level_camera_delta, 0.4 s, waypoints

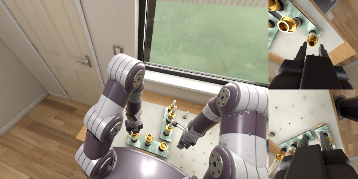R 288 721 212, -1 100 0, -59 0 -81, 44. L -3 693 276, -1 100 0, -98 -1 -22, 44. Base. Camera 895, 0 74 68, 100 0 0

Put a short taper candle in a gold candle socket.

R595503498500479499500 L491491493501441500516 B501500500
